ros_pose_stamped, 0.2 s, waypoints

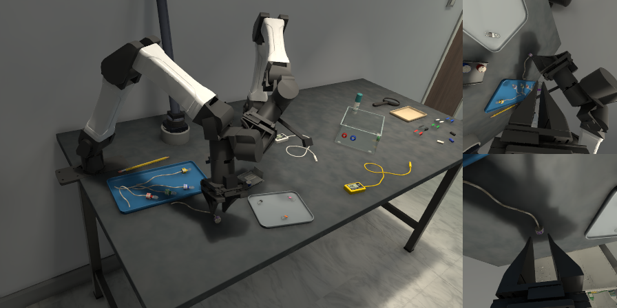R 418 -96 40, 35 -6 -94, 17 99 0, 30. L 390 37 148, 23 -79 -57, 35 -47 81, 8. Camera 941 -508 634, -65 54 -54, 57 81 12
right_pose: {position: {x: 0.4179, y: -0.0957, z: 0.0396}, orientation: {x: 0.084, y: 0.980, z: -0.015, w: 0.179}}
right_gripper: {position: 0.0298}
left_pose: {position: {x: 0.3905, y: 0.0375, z: 0.1478}, orientation: {x: 0.858, y: 0.215, z: 0.020, w: 0.465}}
left_gripper: {position: 0.0079}

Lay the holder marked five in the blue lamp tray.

right_pose: {position: {x: 0.4172, y: -0.0951, z: 0.0402}, orientation: {x: 0.085, y: 0.980, z: -0.015, w: 0.179}}
left_pose: {position: {x: 0.3879, y: 0.0312, z: 0.1598}, orientation: {x: 0.846, y: 0.187, z: 0.024, w: 0.499}}
left_gripper: {position: 0.0000}
